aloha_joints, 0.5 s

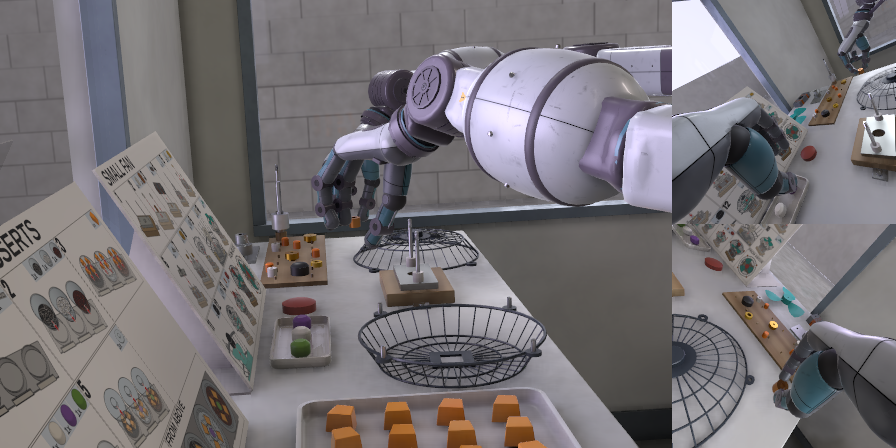R joints 122 74 -87 100 91 -52 -4, 766 -423 61, -1 0 -100, 87 49 -1, 6, tips 21 39 153, 24 75 155, 9 55 81. L joints 116 59 -76 120 66 -43 26, 744 97 147, 25 -24 -94, -69 64 -35, 40, tips 22 -28 153, 30 -88 154, 6 -88 154. Torso joints 278. Base. Camera 707 1263 386, 5 -98 -20, -100 -4 -5
[2.021, 1.024, -1.327, 2.090, 1.159, -0.750, 0.446, 0.34, 0.022, -0.028, 0.153, 0.030, -0.088, 0.154, 0.006, -0.088, 0.154, 2.126, 1.291, -1.521, 1.751, 1.588, -0.912, -0.073, 0.05, 0.021, 0.039, 0.153, 0.024, 0.075, 0.155, 0.009, 0.055, 0.081, 0.278, 0.000, 0.000, 0.000]

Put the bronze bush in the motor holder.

[2.020, 1.025, -1.326, 2.091, 1.160, -0.750, 0.445, 0.33, 0.022, -0.028, 0.153, 0.030, -0.088, 0.154, 0.006, -0.088, 0.154, 2.140, 1.288, -1.511, 1.782, 1.570, -0.936, -0.031, 0.00, 0.022, 0.041, 0.153, 0.024, 0.072, 0.154, 0.009, 0.055, 0.084, 0.278, 0.000, 0.000, 0.000]
